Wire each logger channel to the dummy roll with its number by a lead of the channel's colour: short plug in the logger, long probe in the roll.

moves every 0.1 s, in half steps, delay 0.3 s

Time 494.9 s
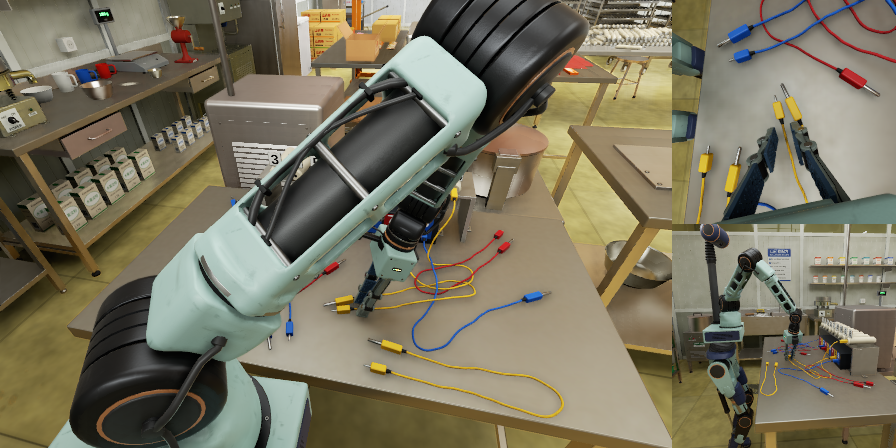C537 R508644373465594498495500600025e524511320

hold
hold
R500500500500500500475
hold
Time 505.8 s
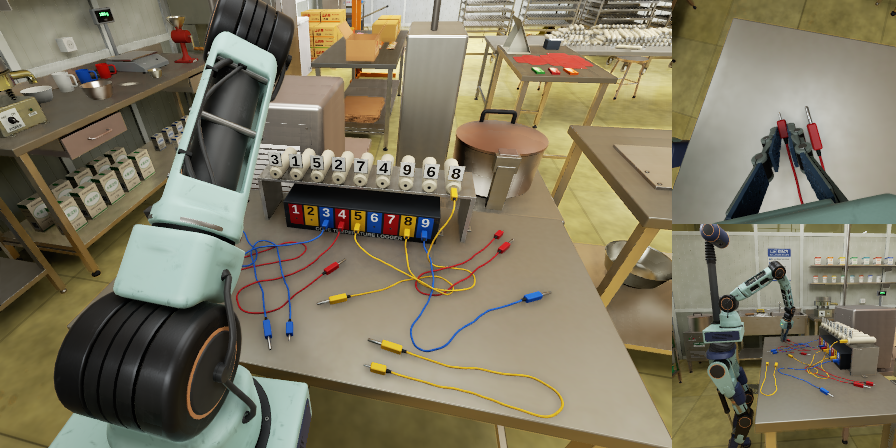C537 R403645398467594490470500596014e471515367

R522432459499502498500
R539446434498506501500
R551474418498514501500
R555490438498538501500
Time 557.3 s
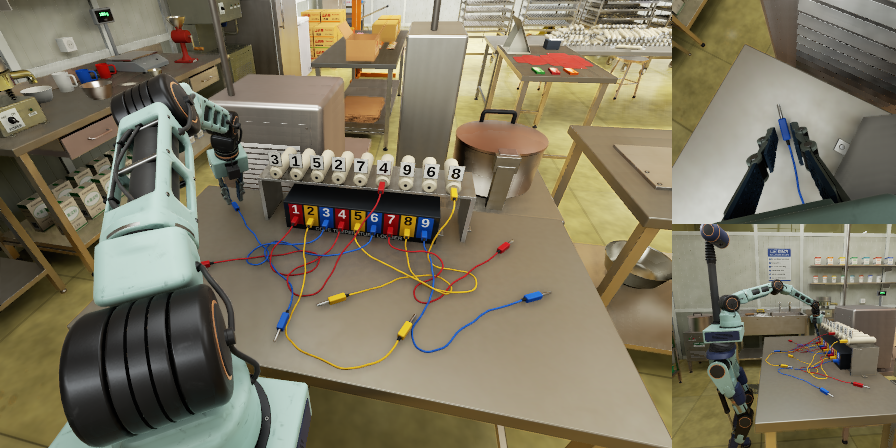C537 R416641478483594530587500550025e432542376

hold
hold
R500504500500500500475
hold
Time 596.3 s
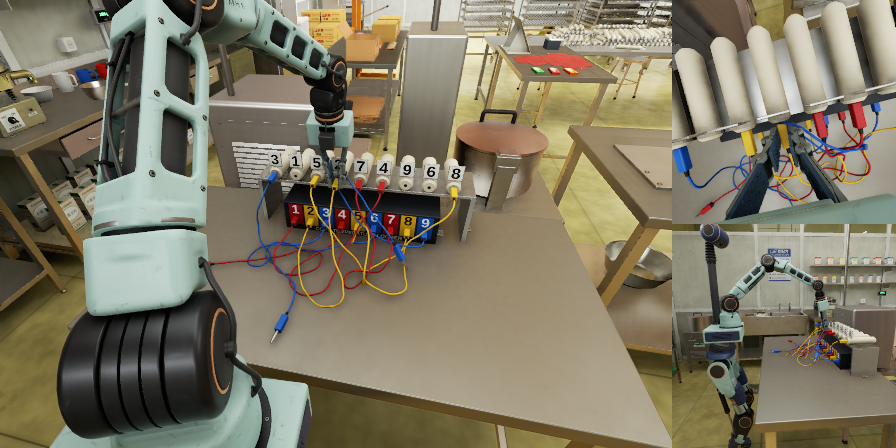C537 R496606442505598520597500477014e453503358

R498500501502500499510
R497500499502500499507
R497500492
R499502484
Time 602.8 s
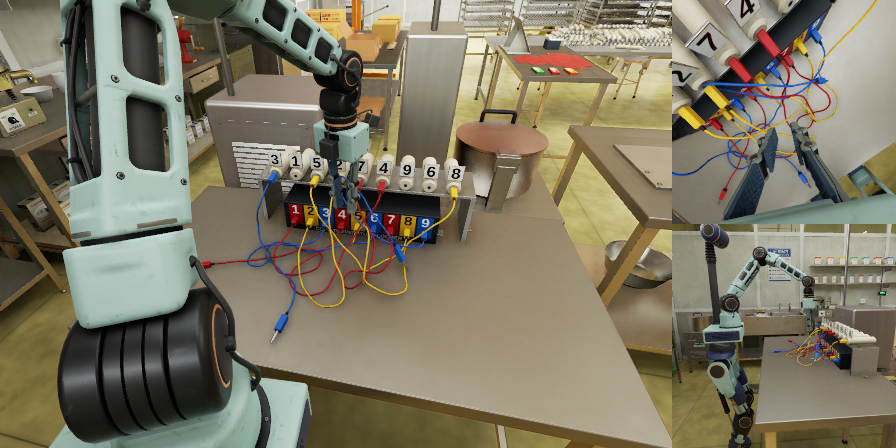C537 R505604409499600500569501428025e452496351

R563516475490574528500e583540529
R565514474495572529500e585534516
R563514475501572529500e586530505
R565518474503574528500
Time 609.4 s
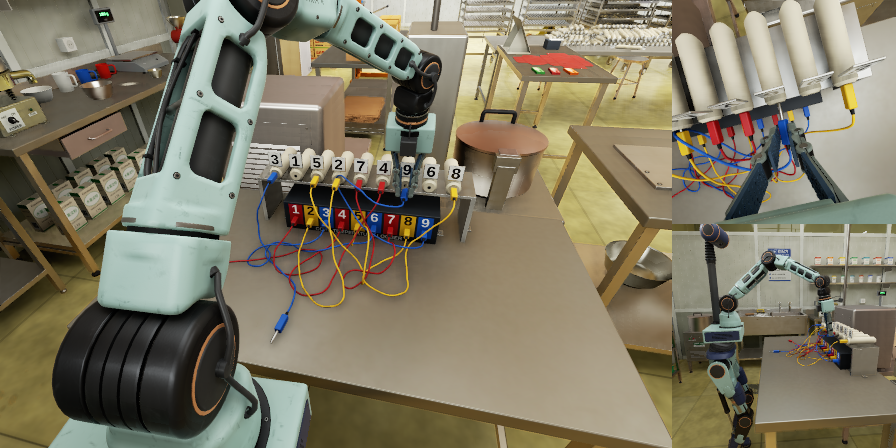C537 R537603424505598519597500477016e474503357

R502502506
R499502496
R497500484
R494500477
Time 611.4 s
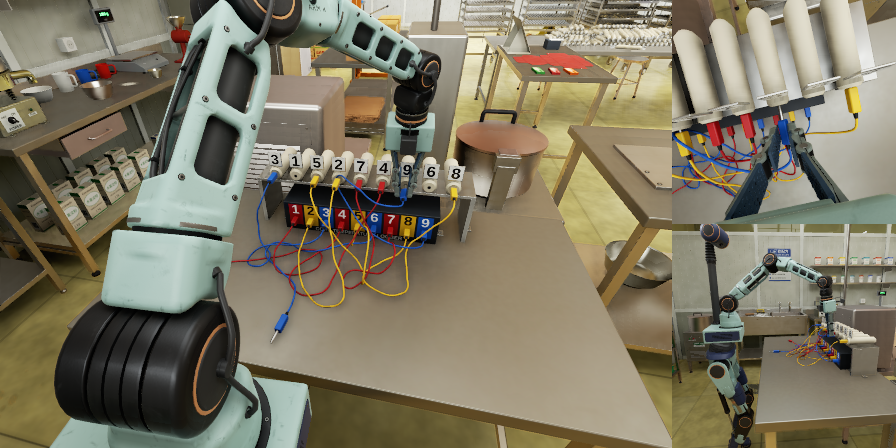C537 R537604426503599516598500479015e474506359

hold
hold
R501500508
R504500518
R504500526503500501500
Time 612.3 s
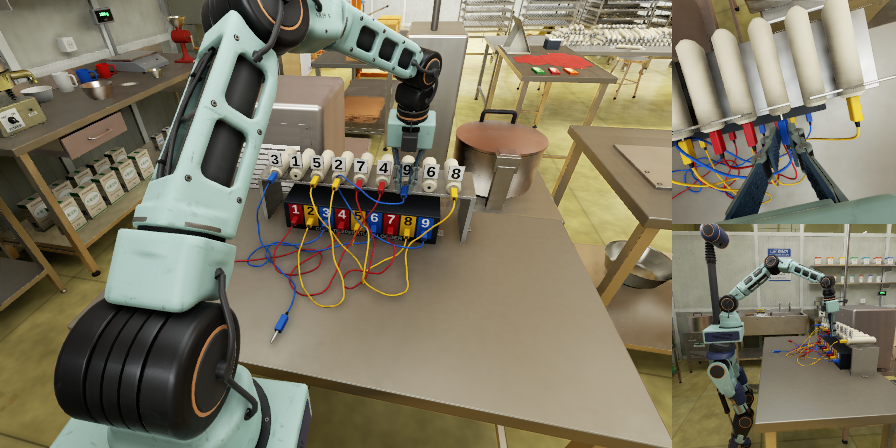C537 R538604430503599516598501479015e476510361

R503500535
R504500537
hold
R501500527508500499500
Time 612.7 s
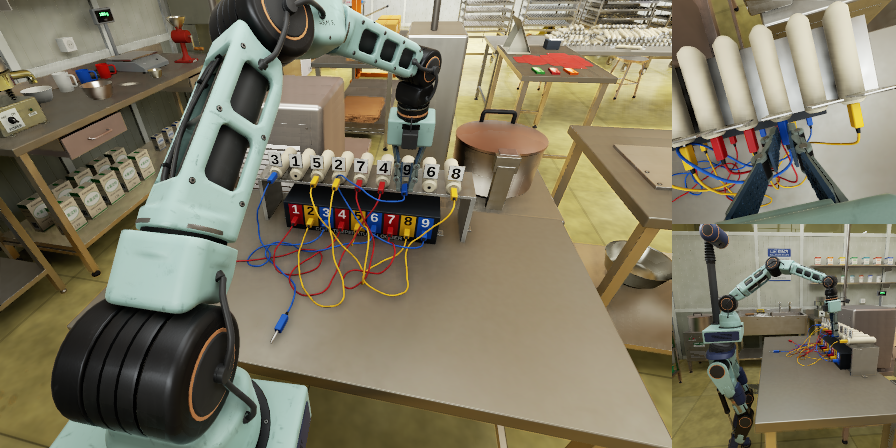C537 R539604432503599515598500479015e477512363

R497500518
R497500509506500500500
R496500506
R496500506
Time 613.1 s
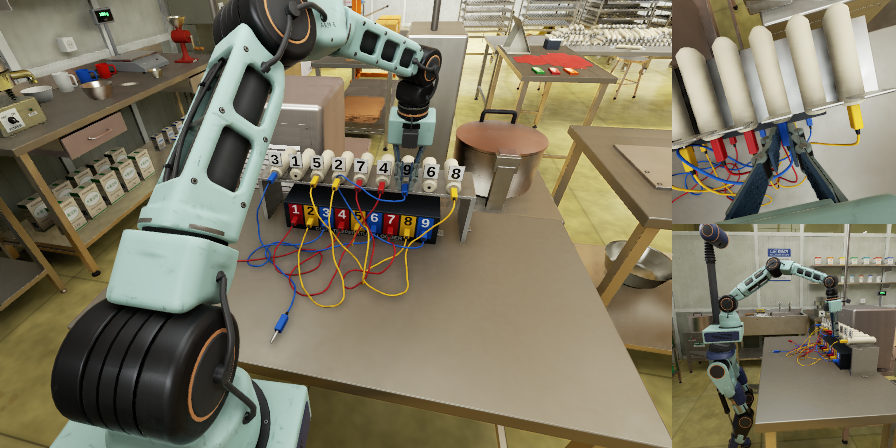C537 R539604432503599514598500479015e477512363

R496500506
hold
hold
R500500500500500500500
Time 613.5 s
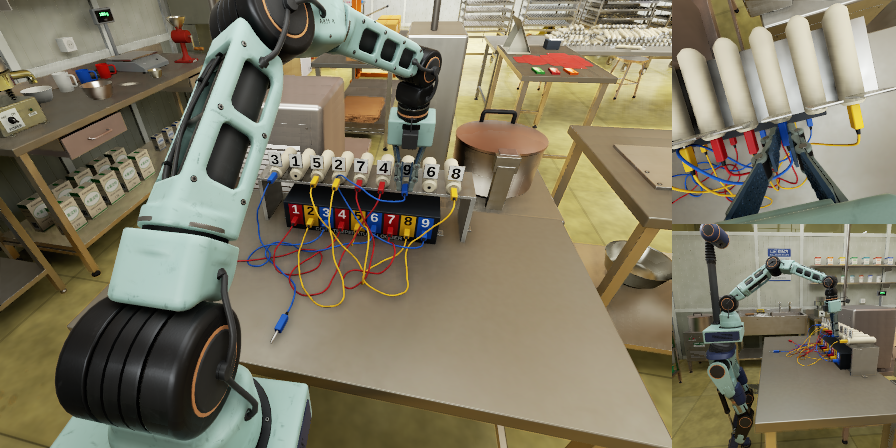C537 R539604432504599516598500478015e477511362

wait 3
R498500501500500500510
R497500503
hold
R499500503503500501500
hold
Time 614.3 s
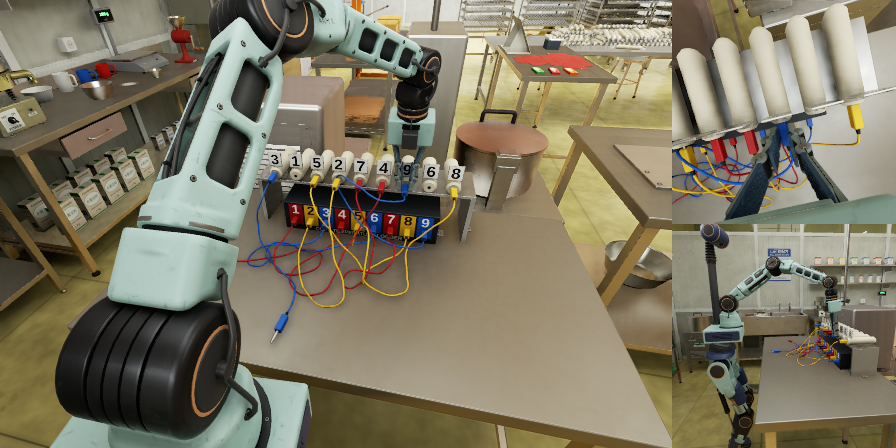C537 R539604432504599516598500478017e477511362

hold
hold
R497482491499500498500
R489466478
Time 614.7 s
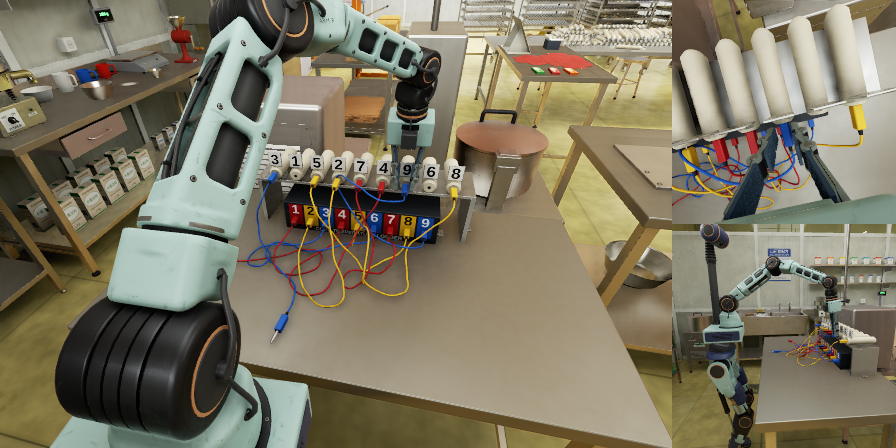C537 R539604433503599517598501478025e477511362

R460464461503500497500
R429476450506500498500
R404484452509500497500
R391490464510500499500
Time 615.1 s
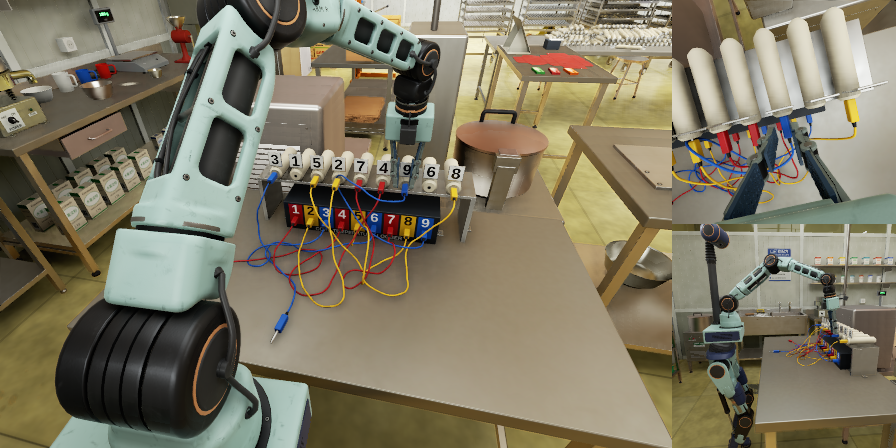C537 R537600430504598517598499478025e475507360

R382494486512502498500
R384496513512502498500
R397500540510502499500e449492485
R418508559508500499500
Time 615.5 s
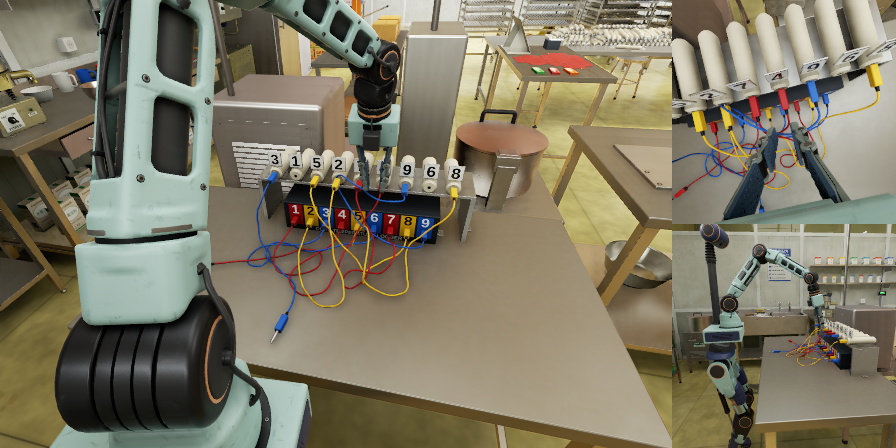C537 R512597421507596526597499478025e459489342

R452518554506500498500
R484526535
R499518517
hold
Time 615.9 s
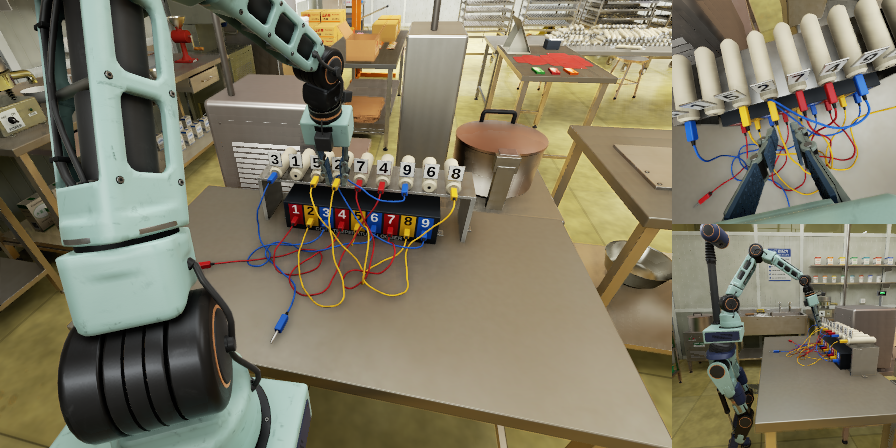C537 R495597430508594532597499477025e451489341

hold
hold
R502512499503500501500
R501524502503500503500
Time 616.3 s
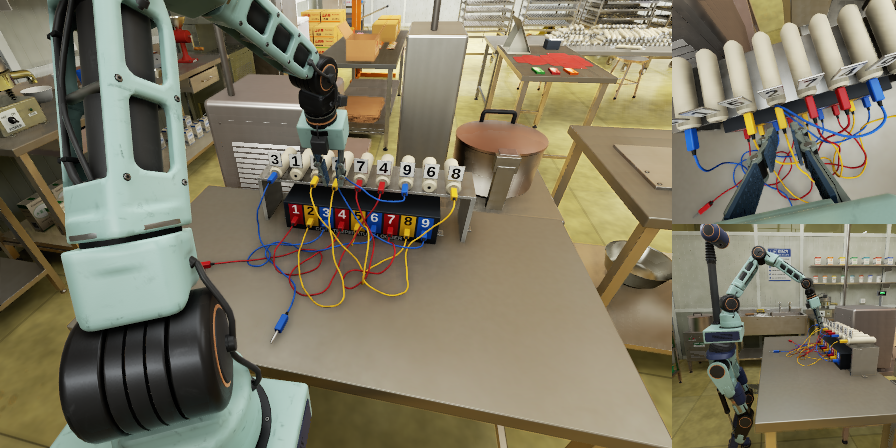C537 R494600433509594533597499477025e450492345

R503526508
R503520516
R503510522
R502504520
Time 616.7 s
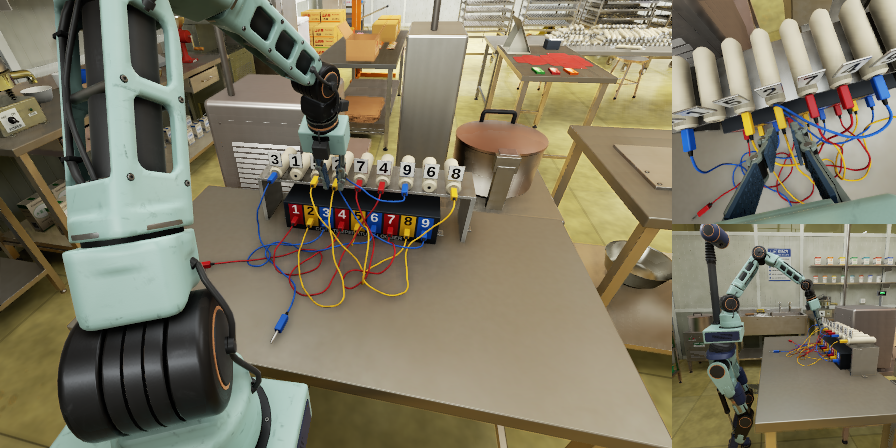C537 R495604434508594534597501477025e451492345

R502500512
hold
hold
R500500500500500500475
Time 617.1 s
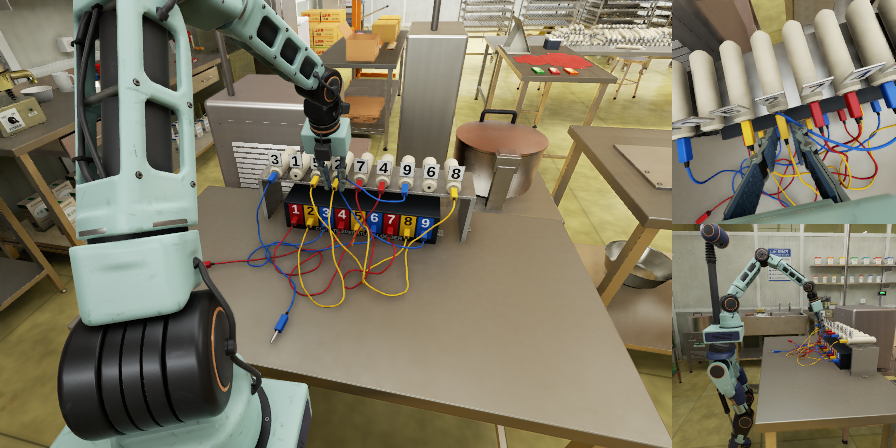C537 R495606438507594534597501477025e452495349

hold
hold
hold
hold
hold
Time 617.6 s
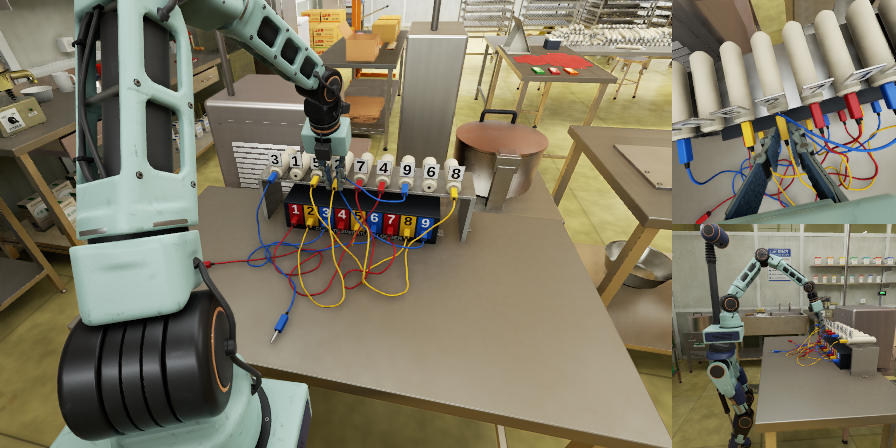C537 R495606438507594534597501477015e452495350

R498500488
R496500474499500498500
R492498463
R490498457
R491498461498506501500
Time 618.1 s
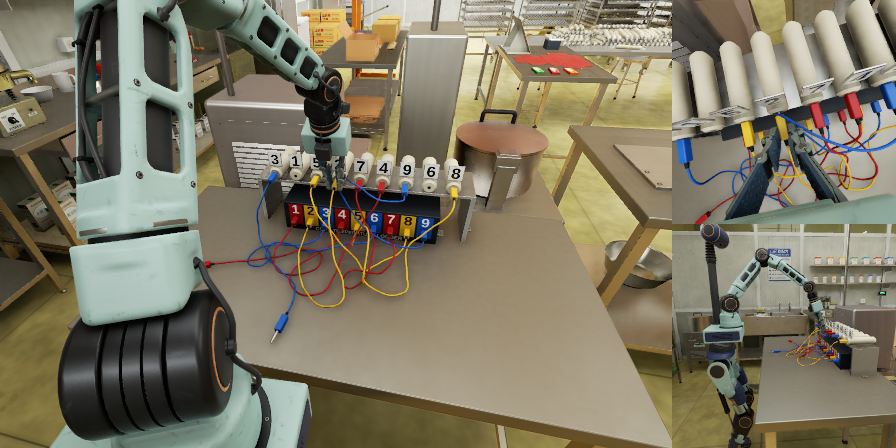C537 R495606437508594534597500477014e452494348

R493498465494514502500
R491492478483536506500
R492490490474558511500
R492488501471568516500e455552555
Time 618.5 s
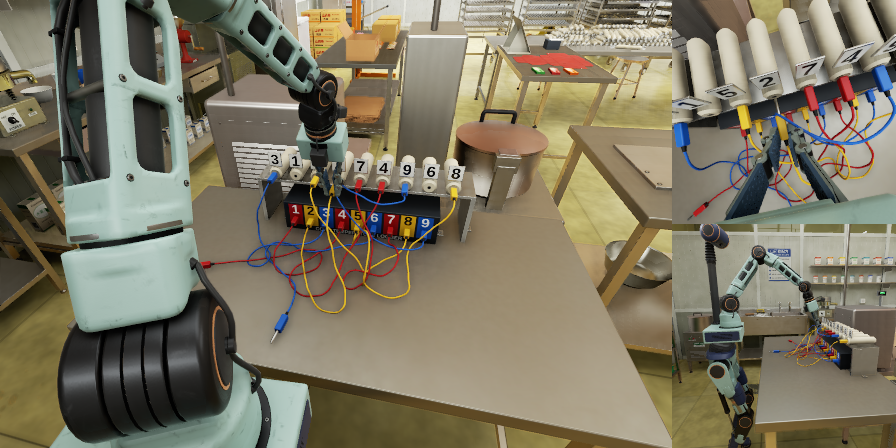C537 R493606429509594533596500474014e450490343

R494488500473570520500
R489484497477572525500
R485482494478572528500
R476478491481566532500
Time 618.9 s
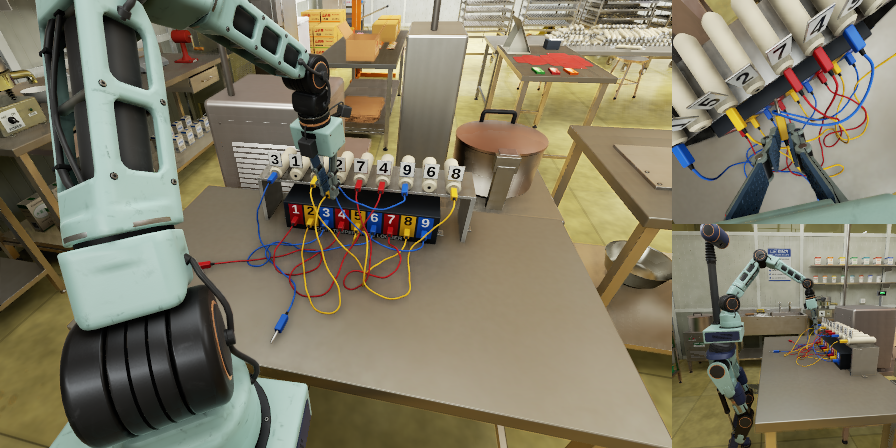C537 R492604427510598514581501442014e442497350

R472476490486560534500
R476480491492544528500
R484484495496528518500
R491492499497514509500
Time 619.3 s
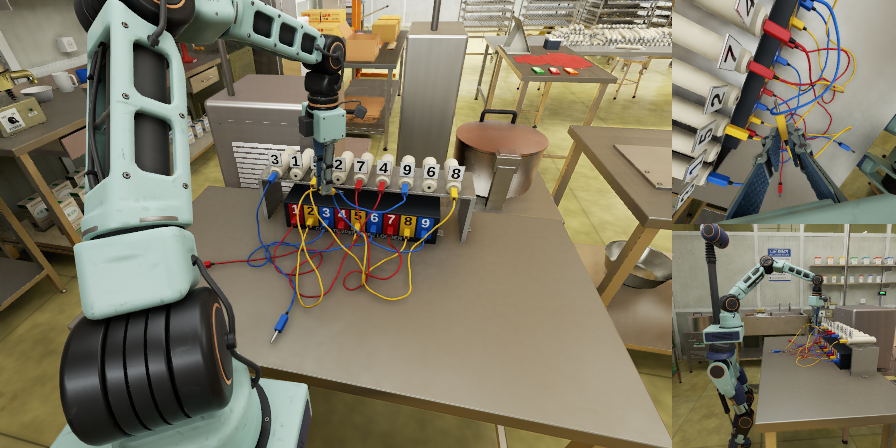C537 R488599425489599496536500407014e448505359

hold
hold
hold
hold
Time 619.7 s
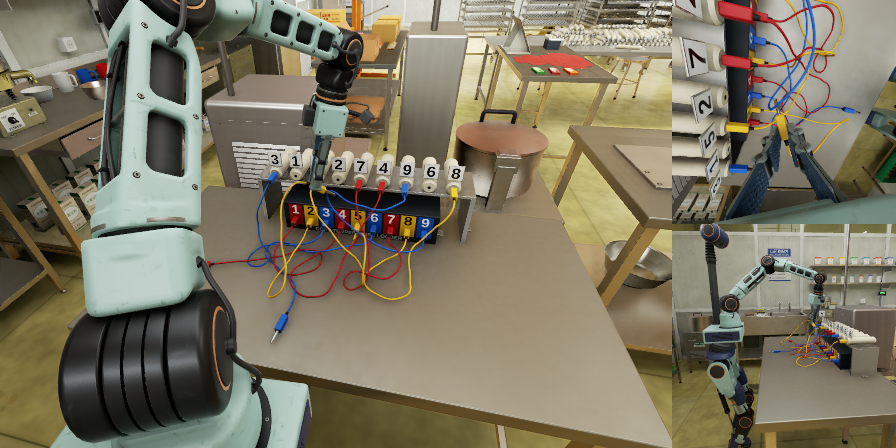C537 R484596424476597496518500402014e450505360

hold
hold
hold
hold
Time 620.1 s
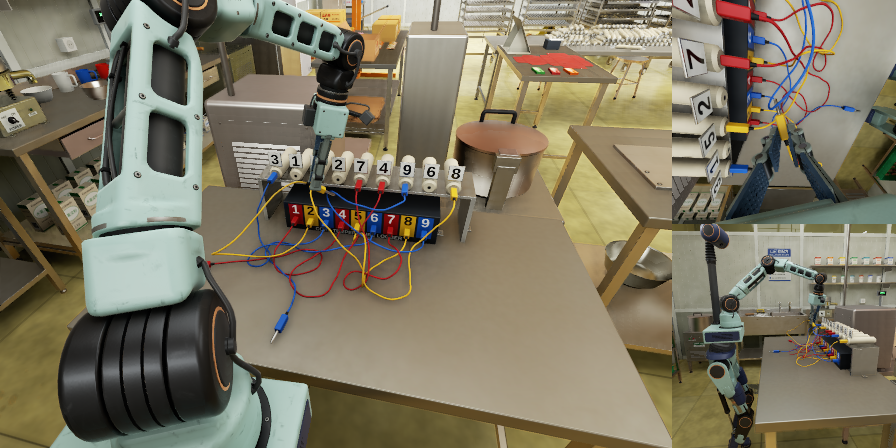C537 R485596424476597496518500402014e450505360

hold
hold
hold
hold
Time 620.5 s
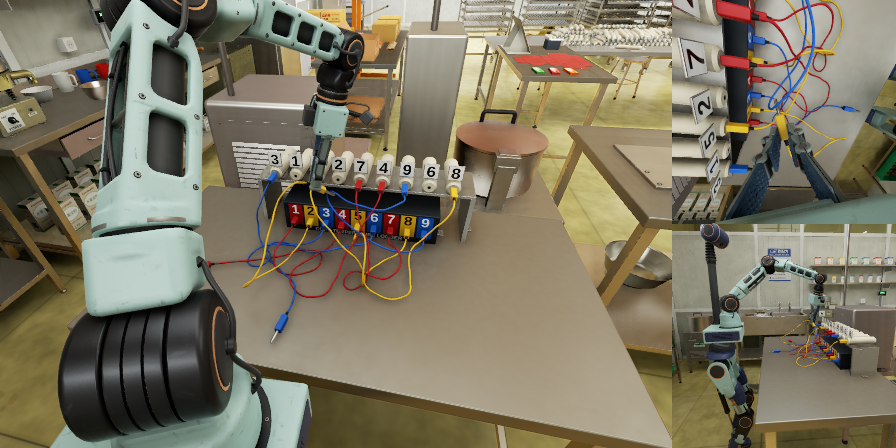C537 R485596424476597496518500402014e450505360

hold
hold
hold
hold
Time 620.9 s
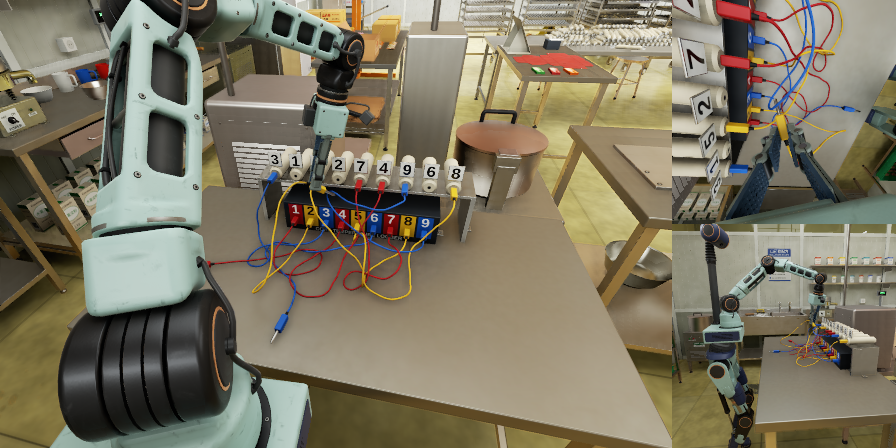C537 R485596424476597496518500402014e450505360

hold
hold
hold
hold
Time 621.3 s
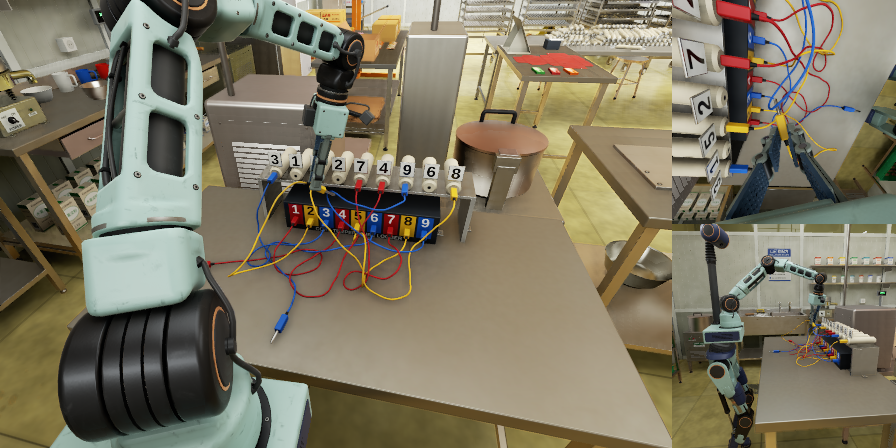C537 R485596424476597496518500402014e450505360

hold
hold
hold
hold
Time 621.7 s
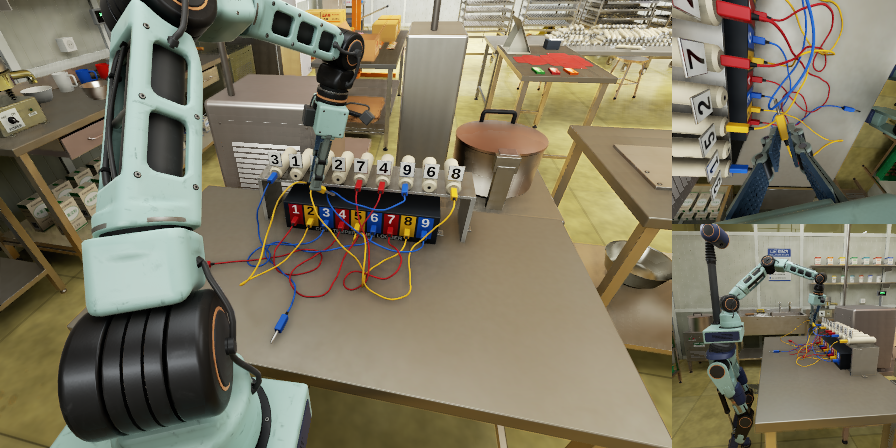C537 R485596424476597496518500402014e450505360

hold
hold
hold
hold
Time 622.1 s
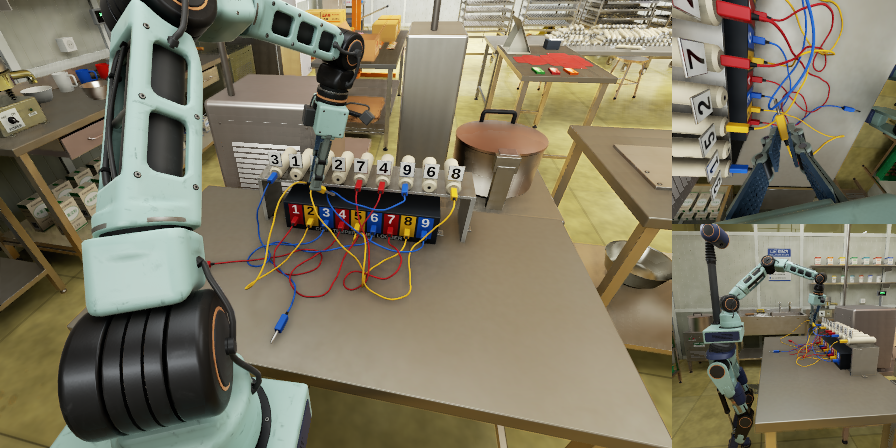C537 R485596424476597496518500402014e450505360

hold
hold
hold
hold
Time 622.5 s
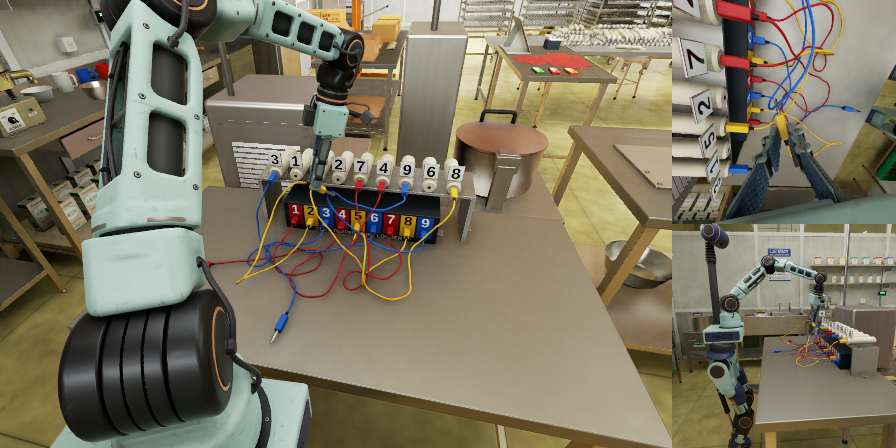C537 R485596424476597496518500402014e450505360

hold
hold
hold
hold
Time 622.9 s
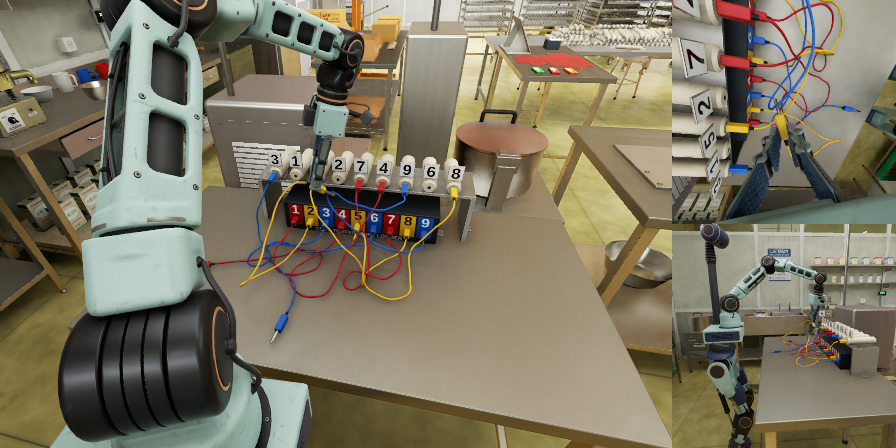C537 R485596424476597496518500402014e450505360

R501498497499504509500
R503494497499506521500
R507490496495512537500
R506484492493516549500
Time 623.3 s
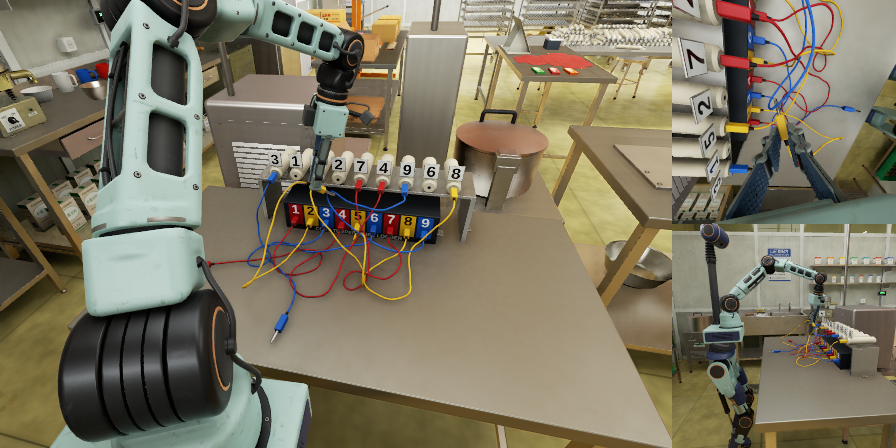C537 R485596424476597496518500402014e450505360

R498474486493514551500
R488466483496512546500e554514505
R484470484498508532500
R489482491499504521500
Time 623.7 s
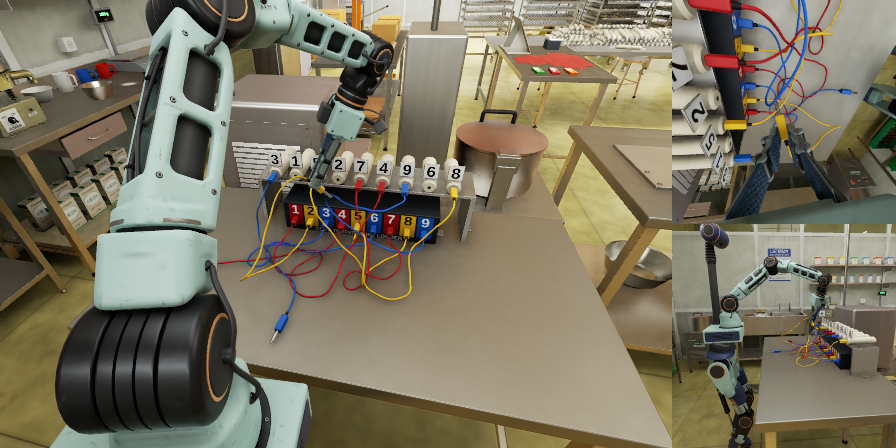C537 R486593423449586496509500400014e467509363

R494492496499502511500
R499498498
hold
hold
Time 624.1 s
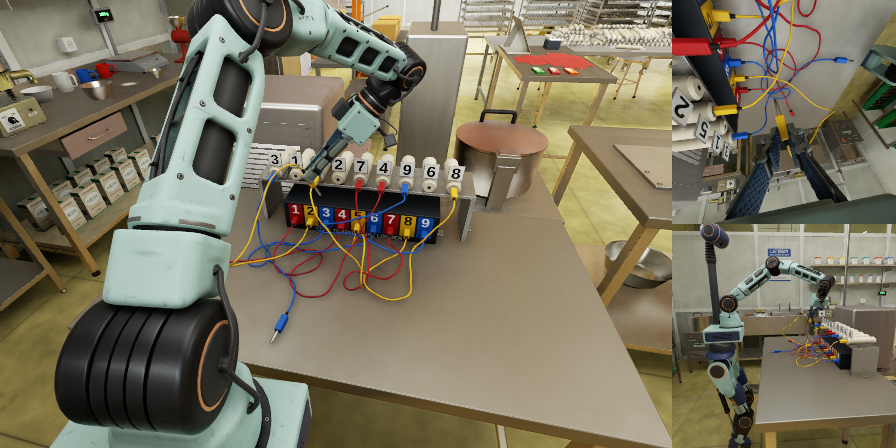C537 R483587420432573498504501400014e471510363

hold
hold
hold
hold
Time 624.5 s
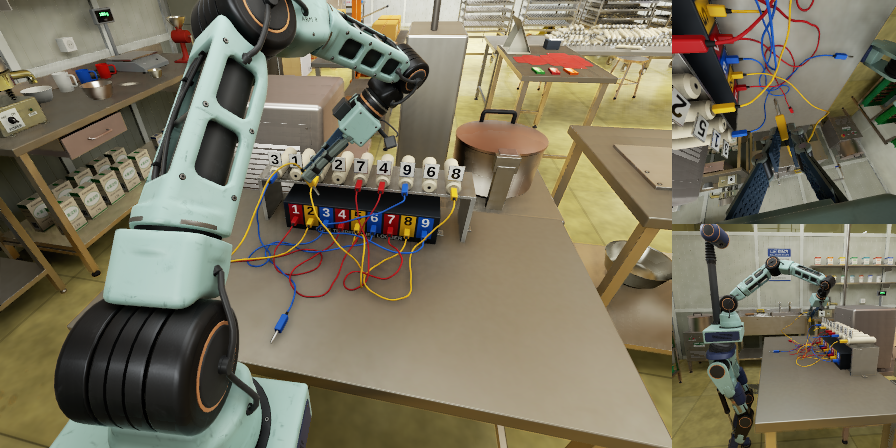C537 R483587420431572498503501400014e472510363

hold
hold
R502504499499490492500
R506508500501478483500
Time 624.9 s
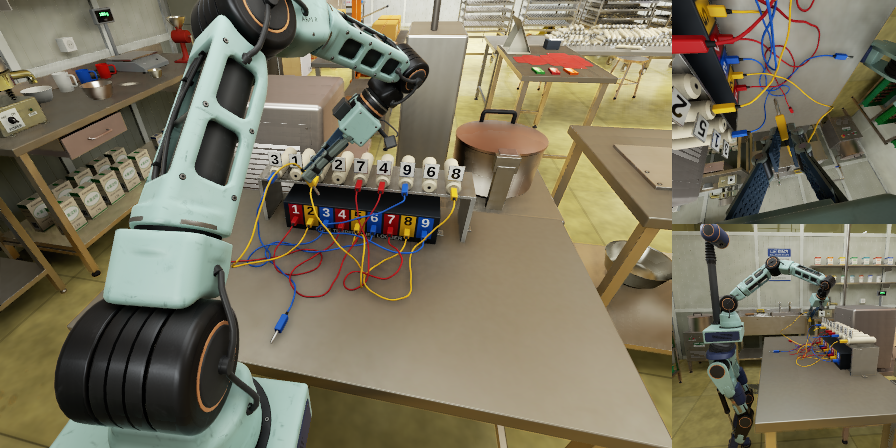C537 R483587420431572498503501400014e472510363

R508514499505464469500
R513518500510452459500
R513518500516444453500
R513520502520442453500
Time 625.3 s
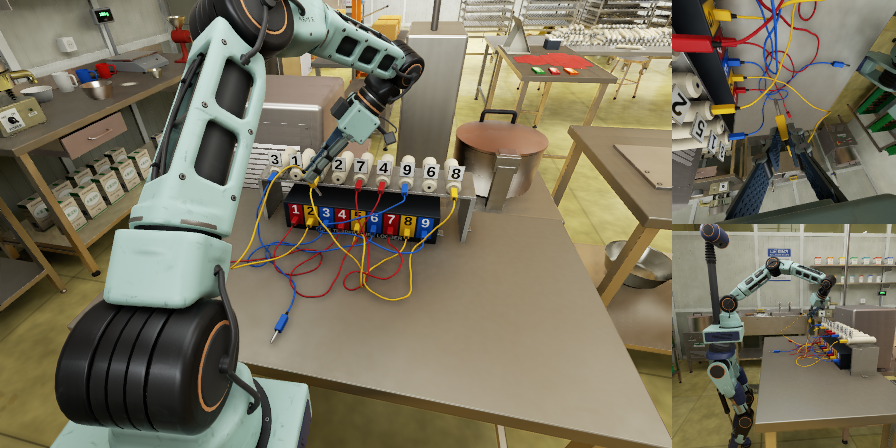C537 R484588420438578491514500401014e468511364

R515518501525442456500
R515518501531440458500e425452451
R513518502536440461500
R513518502539442466500
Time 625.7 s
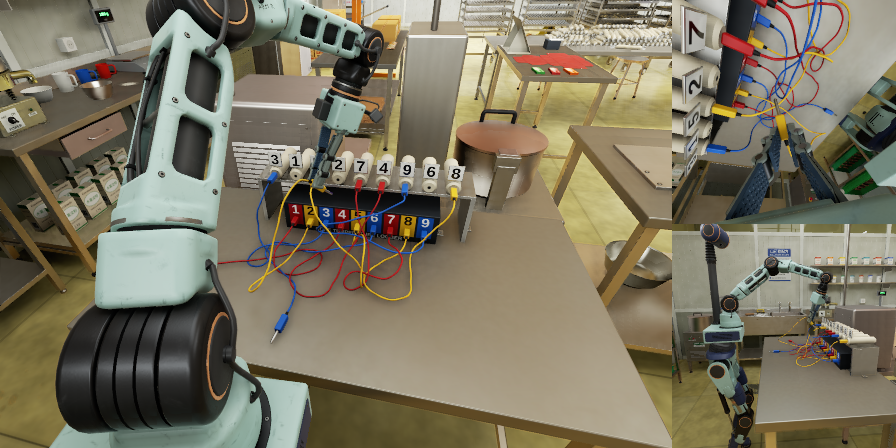C537 R487593420473595484553501415014e454505360

R514518504543442471500
R513520506543444477500
R513526519537454484500
R516532535530464490500
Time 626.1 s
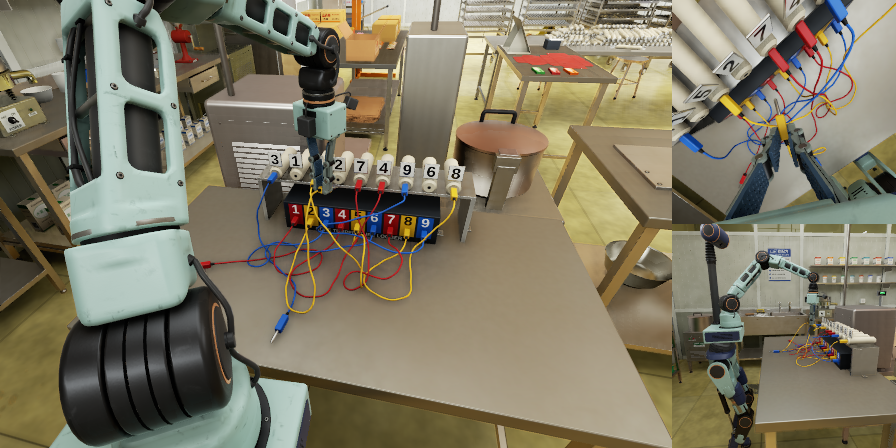C537 R489597421501600502581501442014e445496349

R513530538515482495500
R511522532506494498500
R502510520
R502502506
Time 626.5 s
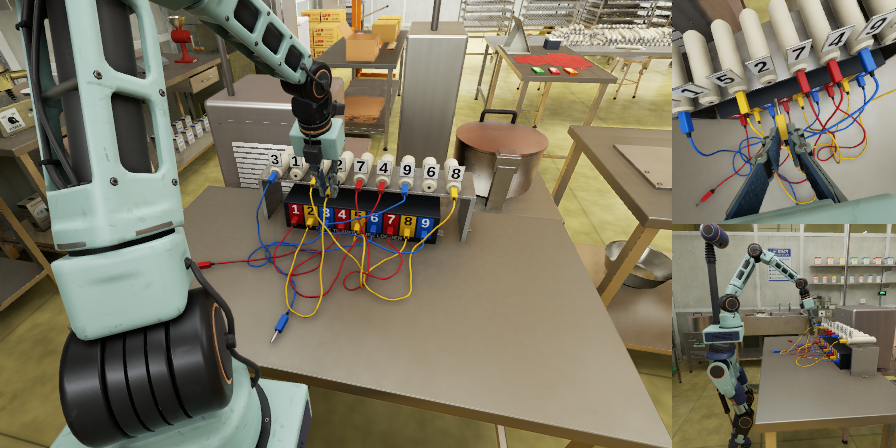C537 R493604426508594533597500476014e451489341

hold
hold
hold
R500502506
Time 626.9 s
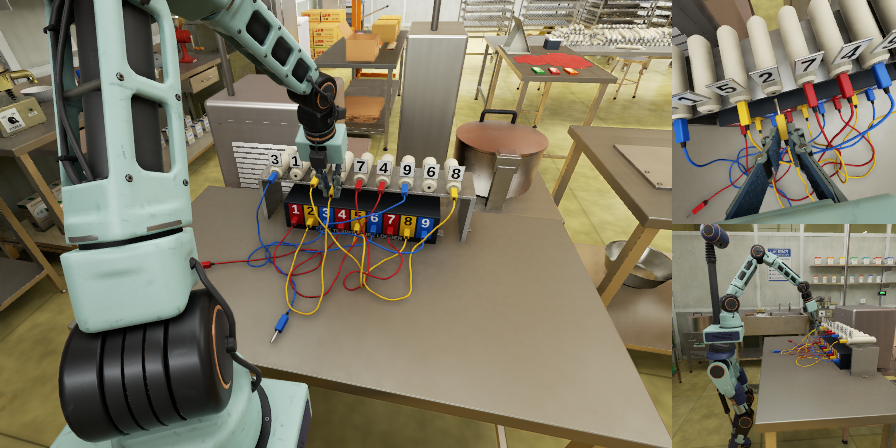C537 R493606429508593535597500477014e451490343

R501504515
R502504514
R502500512502500499500
R502498514
